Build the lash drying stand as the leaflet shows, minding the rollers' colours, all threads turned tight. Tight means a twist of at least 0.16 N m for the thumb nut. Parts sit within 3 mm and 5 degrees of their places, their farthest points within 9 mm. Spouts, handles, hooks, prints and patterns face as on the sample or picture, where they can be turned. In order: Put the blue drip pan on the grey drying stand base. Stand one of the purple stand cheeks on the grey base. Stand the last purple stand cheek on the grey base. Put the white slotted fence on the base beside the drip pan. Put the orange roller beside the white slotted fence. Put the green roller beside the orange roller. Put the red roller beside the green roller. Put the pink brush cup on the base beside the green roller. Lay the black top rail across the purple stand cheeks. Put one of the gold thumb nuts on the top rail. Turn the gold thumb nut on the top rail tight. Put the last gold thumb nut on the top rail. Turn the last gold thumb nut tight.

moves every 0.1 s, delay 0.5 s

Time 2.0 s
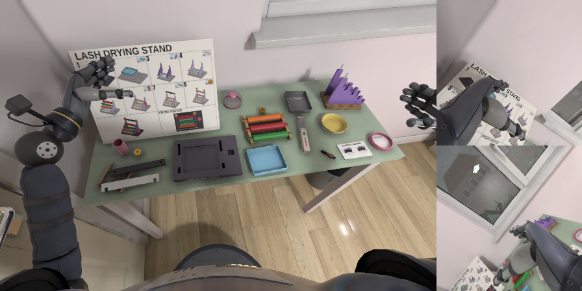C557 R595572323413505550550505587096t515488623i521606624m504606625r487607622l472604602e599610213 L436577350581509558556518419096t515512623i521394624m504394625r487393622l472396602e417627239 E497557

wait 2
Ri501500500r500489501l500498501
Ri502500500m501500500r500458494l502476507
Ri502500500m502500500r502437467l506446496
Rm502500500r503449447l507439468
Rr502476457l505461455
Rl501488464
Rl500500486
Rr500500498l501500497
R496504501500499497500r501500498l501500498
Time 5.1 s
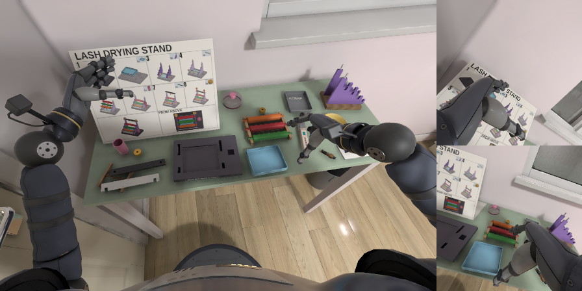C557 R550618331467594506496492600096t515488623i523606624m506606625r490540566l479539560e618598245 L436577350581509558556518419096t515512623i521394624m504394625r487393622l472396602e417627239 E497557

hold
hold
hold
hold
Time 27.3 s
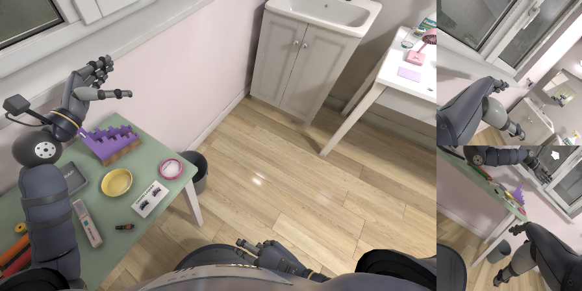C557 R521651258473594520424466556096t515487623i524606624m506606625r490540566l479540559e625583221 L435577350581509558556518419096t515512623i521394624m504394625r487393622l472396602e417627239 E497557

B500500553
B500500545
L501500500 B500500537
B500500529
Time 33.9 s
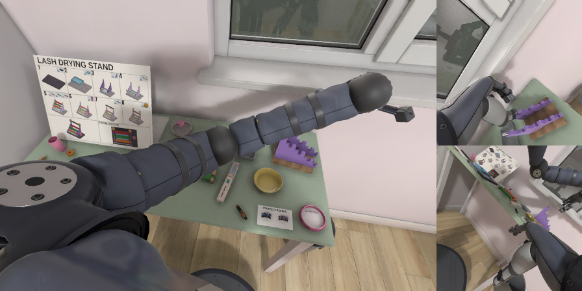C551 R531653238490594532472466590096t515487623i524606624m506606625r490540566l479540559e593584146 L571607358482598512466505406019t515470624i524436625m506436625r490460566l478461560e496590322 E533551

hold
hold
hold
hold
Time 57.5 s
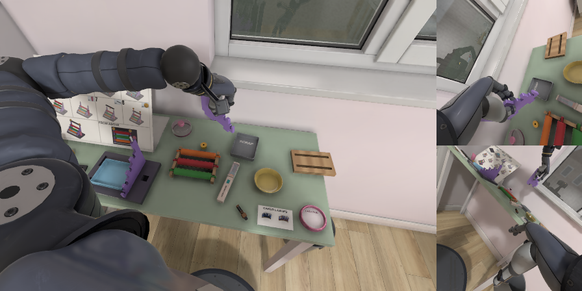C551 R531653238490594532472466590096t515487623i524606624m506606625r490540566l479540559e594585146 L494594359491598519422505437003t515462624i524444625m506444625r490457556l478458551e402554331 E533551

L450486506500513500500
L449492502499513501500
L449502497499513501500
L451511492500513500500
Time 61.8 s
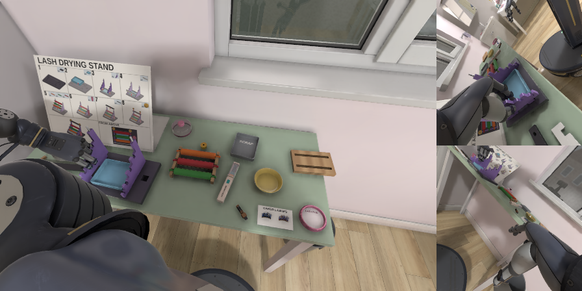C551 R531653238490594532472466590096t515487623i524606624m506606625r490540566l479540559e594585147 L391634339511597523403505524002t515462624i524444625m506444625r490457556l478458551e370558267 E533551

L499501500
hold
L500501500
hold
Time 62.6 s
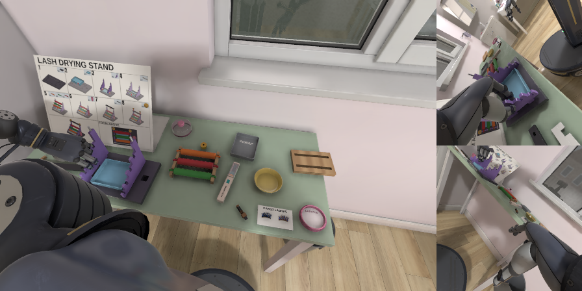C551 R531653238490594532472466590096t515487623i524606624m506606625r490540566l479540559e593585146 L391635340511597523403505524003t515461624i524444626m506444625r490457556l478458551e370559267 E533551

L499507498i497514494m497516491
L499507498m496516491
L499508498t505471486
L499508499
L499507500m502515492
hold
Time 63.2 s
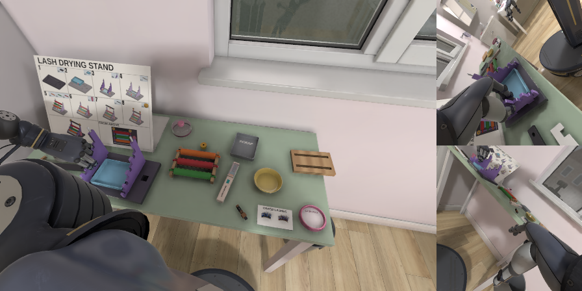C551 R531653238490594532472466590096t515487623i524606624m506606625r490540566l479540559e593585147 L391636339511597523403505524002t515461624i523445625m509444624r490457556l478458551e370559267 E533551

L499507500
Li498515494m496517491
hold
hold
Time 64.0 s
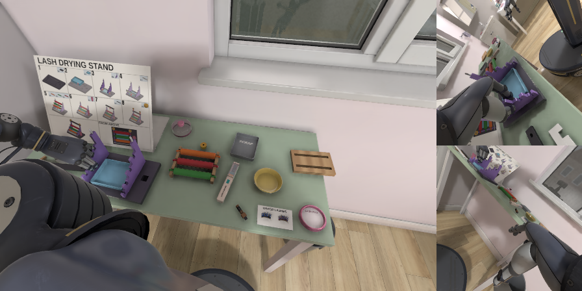C551 R531653238490594532472466590096t515487623i524606624m506606625r490540566l479540559e593585147 L391637339511597523403506524002t514461623i523444625m508444625r490457556l478458551e370560267 E533551

hold
hold
R501495513499501500500 L499504500t506475489i497514494m495517490
R503490526498503500500 L500501500t502488496i499506498m497508497
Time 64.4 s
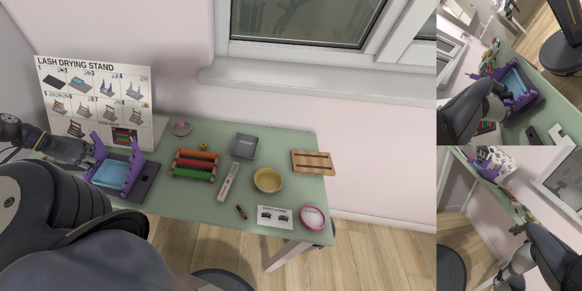C551 R531653238490594532472466590096t515487623i524606624m506606625r490540566l479540559e593585147 L391637339511597523403506524002t514460623i524444625m506444625r490457556l478458551e370560268 E533551

R504485539497504499500 L500500500t500500499i500499500m501500500
R505482547496504499500 L500499500t500501500i499498500m503498500
R505481550496504500500 L500494498t500502500i499497500m501497500
R505482551496504500500 L499487496t500503500i500496500m501496499
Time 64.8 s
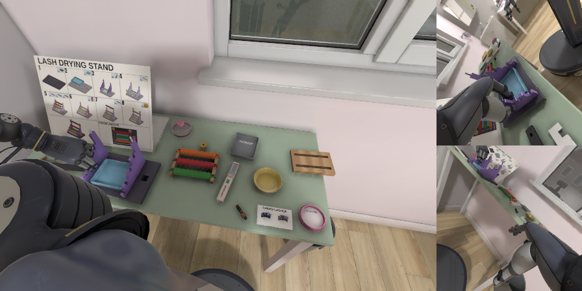C551 R531653238490594532472466590096t515487623i524606624m506606625r490540566l479540559e593585147 L391637340511597523403506524001t515461623i524444625m510444625r490457556l478458551e369560268 E533551

R505480550496504500500e499536555 L496479495t500506500i500495500m500494500r500501502l500501501
R505479549496504500500e497531559 L494474495m498496500r500502506l501502505
R505480550496505500500e494527561 L488474497r500501504l500501503
R505481551496505500500 L483477500m497500500r500502506l501502505
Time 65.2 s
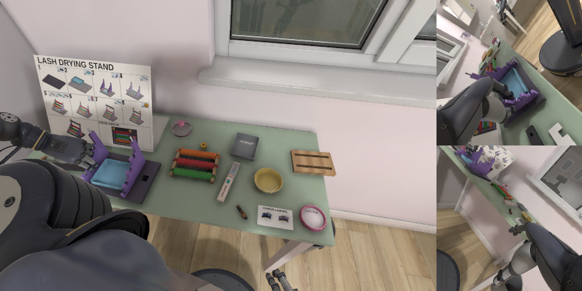C551 R534648253492595529477470593096t515487623i524606624m506606625r490540566l479540559e596596157 L391637339511597523403505524005t514463624i524442626m510442626r490457556l478458551e370559267 E533551

R505480551496505499500 L483483501r500501505l500501504
R505480550496505499500 L487489502t501500501
R506480550497504499500 L493495501
R507481550497504500500 Lr500500501l501500501
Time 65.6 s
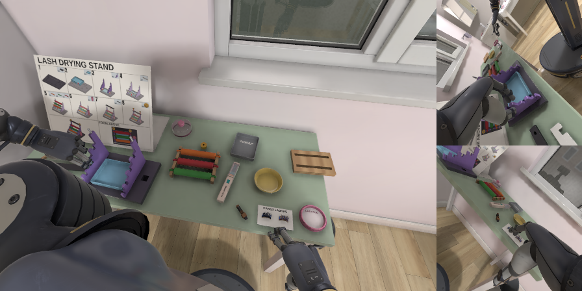C551 R536639275494597523483476596096t515487623i524606624m506606625r490540566l479540559e595612181 L390628337511597523403505524016t514468624i524438626m510437625r490458558l478459553e370556263 E533551

R510483550496505500500
R514487550496505499500
R522493547497505499500
R530499543497505500500
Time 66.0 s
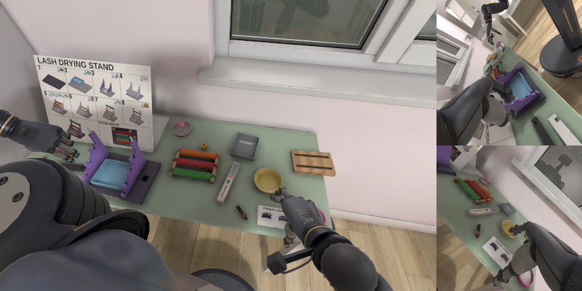C551 R538631297496598517490483598096t515487623i524606624m506606625r490540566l479540559e591619209 L383620337511597523403506524018t514470624i524437626m507437625r490460565l478461558e370554263 E533551

R537506537497505500500
R542511532497505499500e510486513
R544514529497505499500
R544515528497504499500
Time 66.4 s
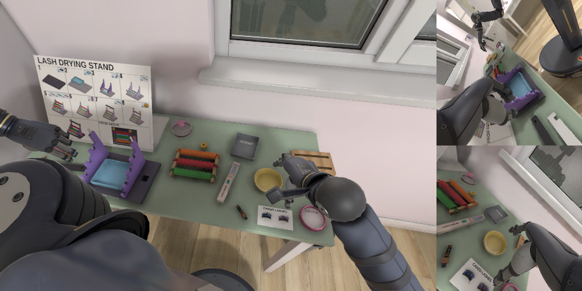C551 R542623319498599511496489599096t515487623i524606624m506606625r490540566l479540559e587616233 L383620337511597523403506524017t515469625i524437626m507437625r490460566l479461559e370554263 E533551

R541519526497504500500
R537521523498504500500
R524522515499502499500
R511519506500501499500
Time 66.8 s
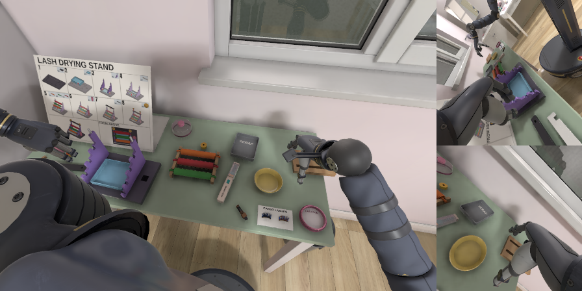C551 R557625336499600505503495600096t515487623i524606624m506606625r490540566l479540559e589609242 L383620337511597523403506524017t515469625i524437626m507437625r490460566l479461559e370554263 E533551

R503512501
hold
hold
hold
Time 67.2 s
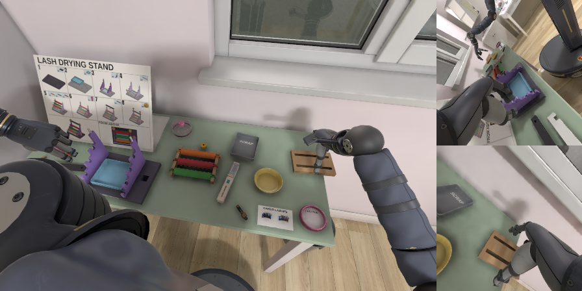C551 R575633348499600500509500600096t515487623i524606624m506606625r490540566l479540559e591604248 L383620337511597523403506524017t515469625i524437626m507437625r490460566l479461559e370554263 E533551

hold
R501505500
R502511501
R502515501
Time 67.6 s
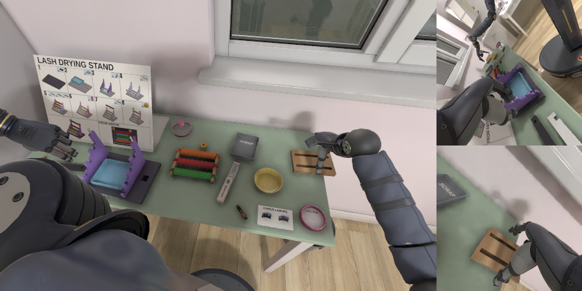C551 R578638350500600500510500599096t515487623i524606624m506606625r490540566l479540559e590605248 L383620337511597523403506524017t515469625i524437626m507437625r490460566l479461559e370554263 E533551

R501516500
R501513500
R500508500
R500503500
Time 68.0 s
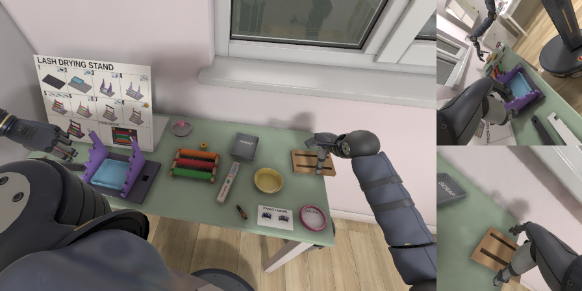C551 R579640350500600500510500599096t515487623i524606624m506606625r490540566l479540559e590605248 L383620337511597523403506524017t515469625i524437626m507437625r490460566l479461559e370554263 E533551

R500501500
hold
hold
Rt500508501i500493501m500491500
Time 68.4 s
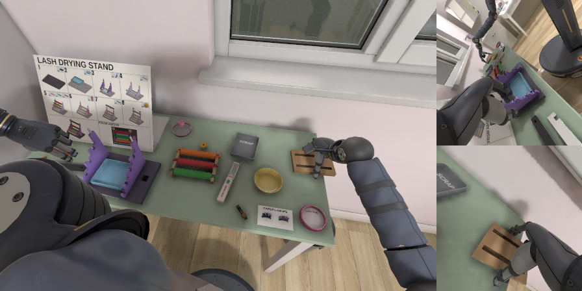C551 R579646350500600500510500599096t515487623i524606624m506606625r490540566l479540559e589606247 L383620337511597523403506524017t515469625i524437626m507437625r490460566l479461559e370554263 E533551

Rt500512501m500487500
Rt501511501i500493500
Rt501501501i500499500m500499500
Rt500506503i500497501m500497500r500500499
Rt500513505i499494502m500493501r500500497l500500497
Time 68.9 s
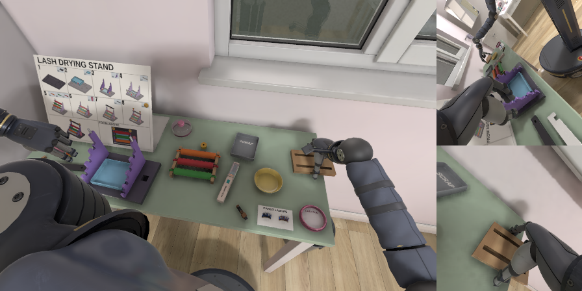C551 R579646350500600500510500599096t514487623i524606624m506606625r490540566l479540559e588607247 L383620337511597523403506524017t515469625i524437626m507437625r490460566l479461559e370554263 E533551

Rt499518503i499491502m500491500
Rm500491501r500500497
Ri500491501m500490500r500500497l501501498
Rl501501498
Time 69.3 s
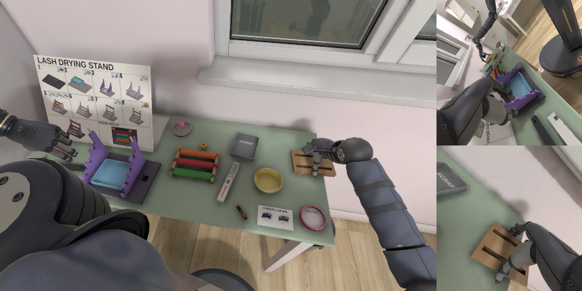C551 R579646350500600500510500599092t515492623i524600625m506599625r490540566l479540559e588607247 L383620337511597523403506524017t515469625i524437626m507437625r490460566l479461559e370554263 E533551

Rr500500497l501501498
Rr500501497l500500498
hold
R498500500500501500500m500491500r500501497l500500498
R494499502500503500500
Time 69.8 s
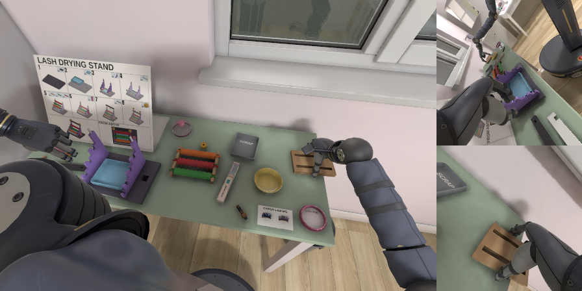C551 R579646350500600500510500599088t514495625i524598626m506598625r490540561l479540556e588607247 L383620337511597523403506524017t515469625i524437626m507437625r490460566l479461559e370554263 E533551

R489498504500505500500
R484498506500507500500t501516502r500501499l500501499
R481498508500508500500
R481499508500509500500
R482500507500508500500
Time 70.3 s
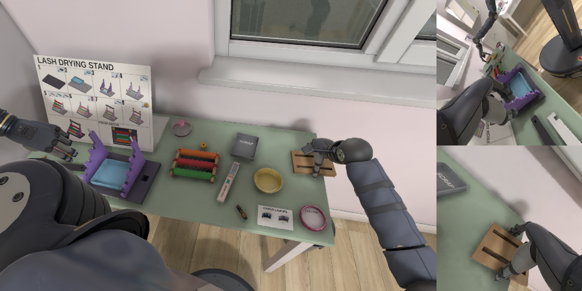C551 R579646350500600500511500599088t514495625i524597626m506598625r490541558l478541553e588607247 L383620337511597523403506524017t515469625i524437626m507437625r490460566l479461559e370554263 E533551

R484500506500507500500
R488500505500506500500
R492501503500504500500
R496500501
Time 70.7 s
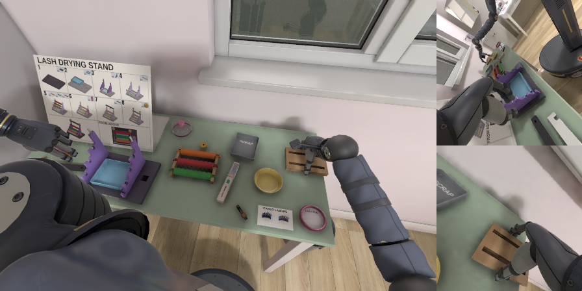C551 R572646352500600500521500598088t514495625i524597626m507598625r490542556l478541551e583608250 L383620337511597523403506524017t515469625i524437626m507437625r490460566l479461559e370554263 E533551

R499500500
hold
R500500500
hold
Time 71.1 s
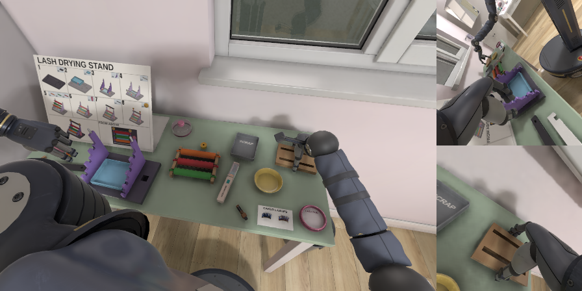C551 R566646355500600500532500595088t514495625i524597626m507598625r490542556l478542551e577608254 L383620337511597522403506524017t515469625i524437626m507437625r490460566l479461559e370554263 E533551

Rt500508502i500496501m500495501
Rt501500500i500500501m500500501
Rt500499500i500502500m500502500
Rt500498500i500503500m500503500
Rt500497499i500503499m500504499
Rt500497499i500505499m500507500r500499502l500499501
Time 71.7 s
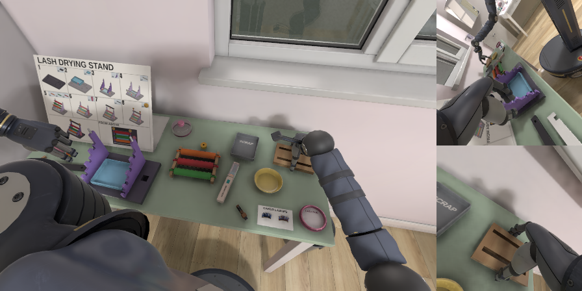C551 R564646356500600500533500594088t514495625i524597626m507598625r490542556l478542551e576608255 L383620337511597523403506524017t515469625i524437626m507437625r490460566l479461559e370554263 E533551

Rl500498504
Rt500498499i500503499r500499506l500499503
Rr500499504l501499505
Rt501499500l501499504
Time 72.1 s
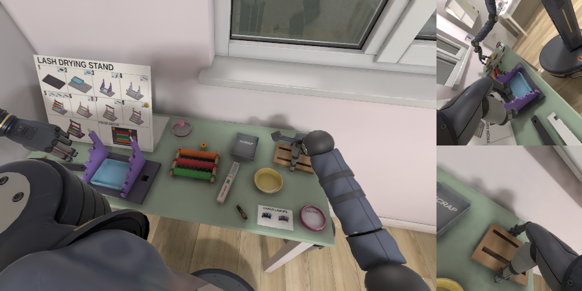C551 R564646356500600500533500594094t514492624i524601626m507600626r490542556l478542551e576608255 L383620337511597523403506524017t515469625i524437626m507437625r490460566l479461559e370554263 E533551

Rt501499500i500503499r500500502l501499504
Rr500500502l500500502
Rr500500502
Rr500500502l500500501
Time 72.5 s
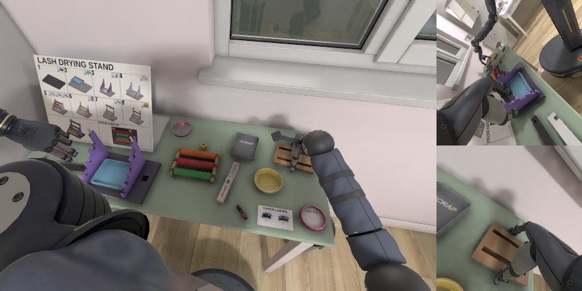C551 R564646356500600500533500594096t514489623i524604625m507606626r490541560l478540555e576608255 L383620337511597523403506524017t515469625i524437626m507437625r490460566l479461559e370554263 E533551

Rr500500502
hold
hold
hold
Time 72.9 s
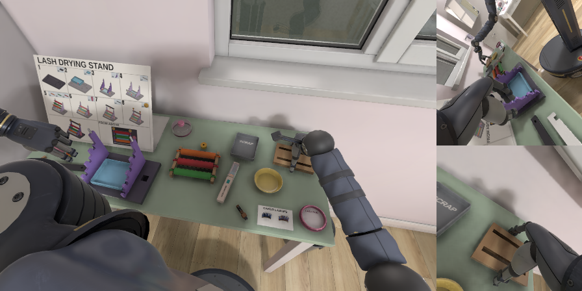C551 R564646356500600500533500594096t515488623i524605625m507606626r490540564l478539559e576608255 L383620337511597523403506524017t515469625i524437626m507437625r490460566l479461559e370554263 E533551

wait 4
R500495500
R500486500
R503475494501500500500
R508467483e517498490
R512465473502499499500e523500483
R515466466503499499500
R517469461503499499500
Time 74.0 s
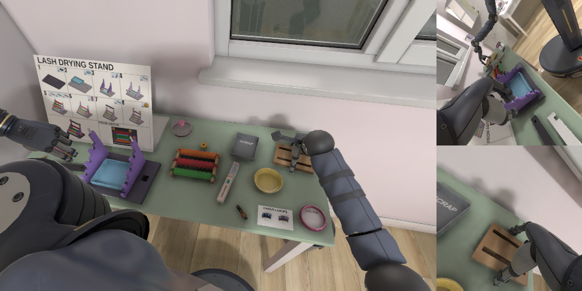C551 R564646356500600500533500594096t515488623i524605625m507606626r490540565l479539560e576608255 L383620337511597523403506524017t515469625i524437626m507437625r490460566l479461559e370554263 E533551

R518470460503499499500
R519472459504499499500
R519476456504498499500
R520481454503498499500
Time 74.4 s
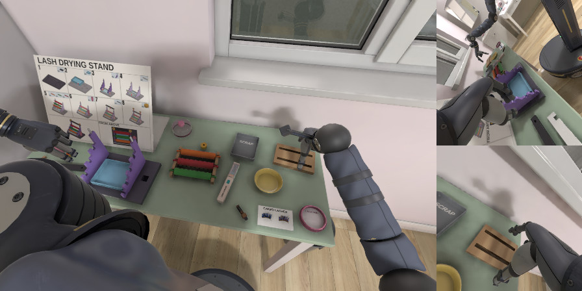C551 R567633349501600502532498595096t515488623i524605625m507607626r490540565l479539560e582608251 L383620337511597522403506524017t515469625i524437626m507437625r490460566l479461559e370554263 E533551

R521487452503499499500
R522493451504499499500
R522497451504498499500
R522500451504498499500e517488433
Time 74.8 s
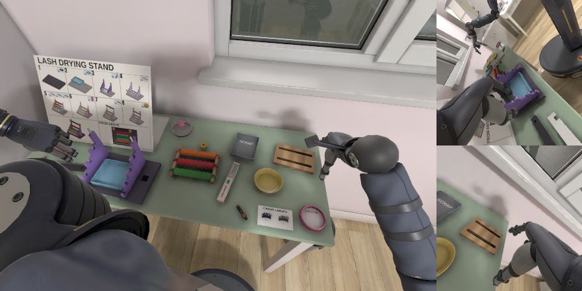C551 R575619332502600509531491595096t515488623i524605625m507607626r490540565l479539560e592609238 L383620337511597522403506524017t515469625i524437626m507437625r490460566l479461559e370554263 E533551

R522501451504499499500
R522502451504499499500
R521503452504498499500
R519503457504499499500
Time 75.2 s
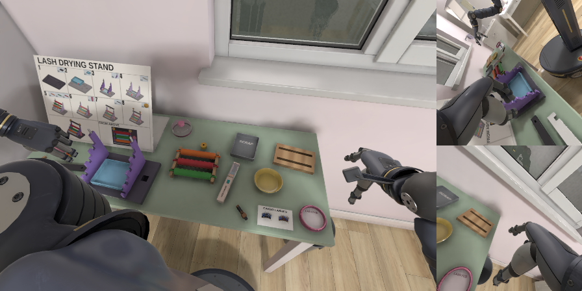C551 R584613312504599515529484594096t515488623i524605625m507607626r490540565l479539560e601610217 L383620337511597522403506524017t515469625i524437626m507437625r490460566l479461559e370554263 E533551

R516502465503499499500e503451445
R512503471502499499500e496461457
R511504473502499500500e482483463
R513505469503499500500e465501461
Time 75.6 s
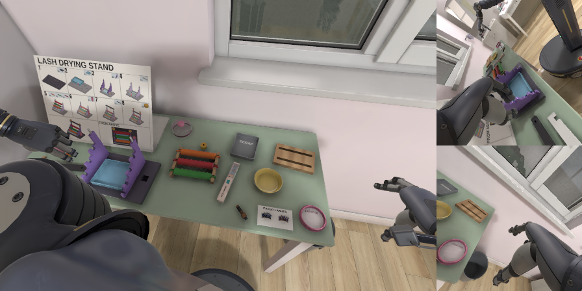C551 R594613291506597522526477594096t515488623i524605625m507607626r490540565l479539560e607602186 L383620337511597522403506524017t515469625i524437626m507437625r490460566l479461559e369554263 E533551

R517505464503499499500e455508461
R517504464502499498500e458501465
R514504470502500498500e468494474
R510503480502500499500e478495483 L500500501
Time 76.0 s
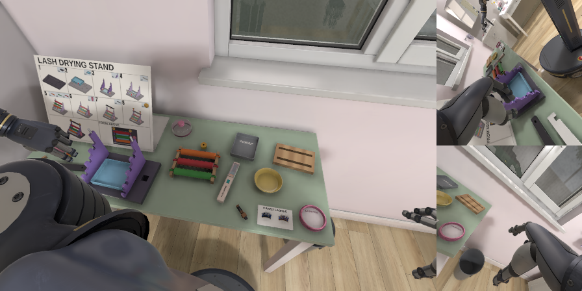C551 R601614275507596527524472593096t515488623i524605625m507607626r490540565l479539560e607583160 L383620337511597523403506524017t515469625i524437626m507437625r490460566l479461559e369554263 E533551

R505502491e489499493
R502501497e496501499
hold
R500500500
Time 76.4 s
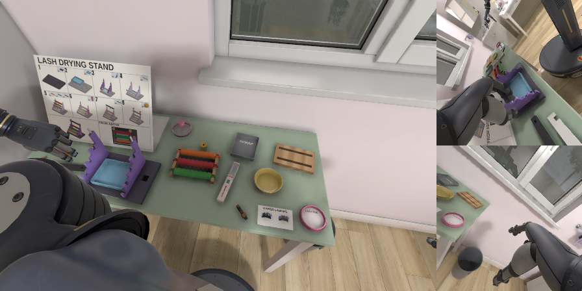C551 R607615261507595532522467592096t515488623i524605625m507607626r490540565l479539560e591584144 L383620337511597523403506524017t515469625i524437626m507437625r490460566l479461559e370554263 E533551

R500498500 L500499500
R500493500e501493501 L500493500e500494499
R500486500e501485501 L500485500e500485499
R500479500e501480501 L500479500e500480499
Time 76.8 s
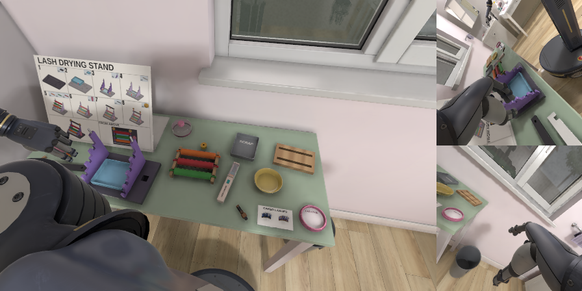C551 R610616255508594534521465591096t515488623i524605625m507607626r490540565l479539560e584583139 L383620337511597522403506524017t515469625i524437626m507437625r490460566l479461559e370554263 E533551

R500475500e502479500 L500475500e500478499
R500478500e501481500 L500478500e500480499
R500482500e500482501 L500482499e500482499
R500482500e500481500 L500482500e500482499
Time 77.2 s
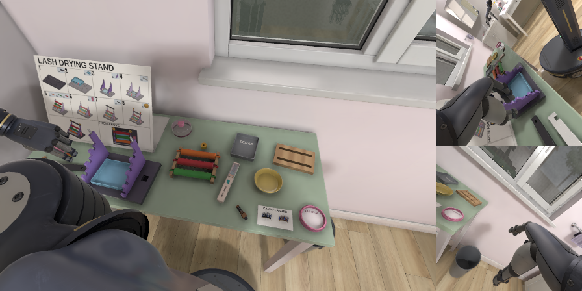C551 R610616255508594534521466591096t515488623i524605625m507607626r490540565l479539560e584582139 L383620337511597523403506524017t515469625i524437626m507437625r490460566l479461559e370554263 E533551

R500482500e500481500 L500482500e500482500
R500482500e500482501 L500482500e500481500
R500483500e500482501 L500483500e500481500
R500487500e499483500 L501487500e500483501
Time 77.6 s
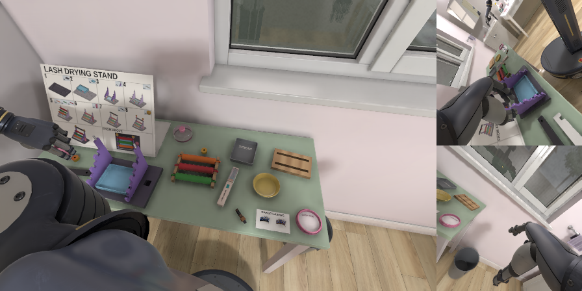C551 R610614255508594533521466591096t515488623i524605625m507607626r490540565l479539560e585582139 L383618337511597523403505524017t515469625i524437626m507437625r490460566l479461559e369553263 E533551

Re499490500 Le501491501
hold
hold
hold
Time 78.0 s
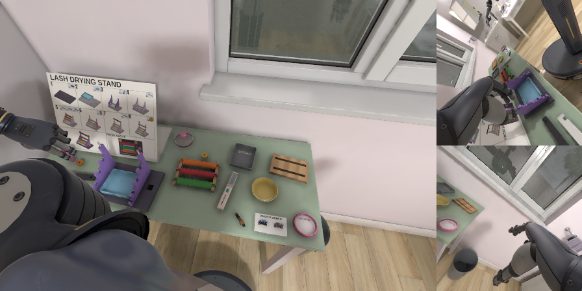C551 R610614255508594533521466591096t515488623i524605625m507607626r490540565l479539560e585582139 L383618337511597523403506524017t515469625i524437626m507437625r490460566l479461559e369554263 E533551

hold
hold
L501500501 B500500501
R500500501 B500500502
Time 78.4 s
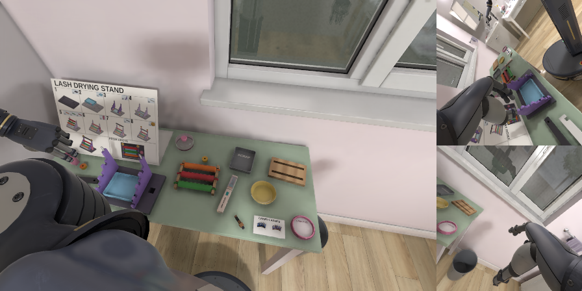C551 R610616255508594533521466591096t515488623i524605625m507607626r490540565l479539560e584582139 L383620337511597522403506524017t515469625i524437626m507437625r490460566l479461559e370554263 E533551

R499500502 L501500502 B500500504
R499500503500499500500 L502499502 B500500506
R499500503 L503499502500501500500 B500500507
R499500503 L504500503 B500500508
R499500502 L506500505500502500500 B500500510
R499500502500499500500 L507500506 B500500512
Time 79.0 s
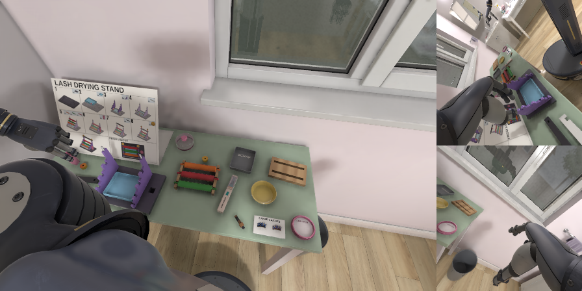C551 R610616255508594534521466591096t515488623i524605625m507607626r490540565l479539560e585582139 L383620338511597523403506524017t515469625i524437626m507437625r490460566l479461559e369554263 E533551

R499499503 L507500507500502500500 B500500512
R500499503 L509500508500502500500 B500500513
R500500502 L511500509500502500500 B500500515
R500501502500499500500 L512500509500503500500 B500500516
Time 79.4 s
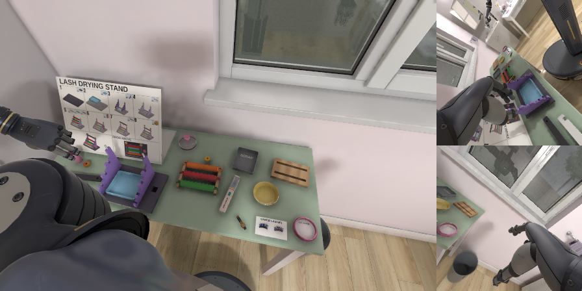C551 R610616256508594534520466592096t515488623i524605625m507607626r490540565l479539560e586583140 L384620338511597522403505525017t515469625i524437626m507437625r490460566l479461559e369554264 E533551

R499500502 L513499510500503500500 B500500517
R499500502 L514499511500503500500 B500500518
R499500502 L515500512500504500500 B500500519
R500500502500499500500 L516500512500504500500 B500500520
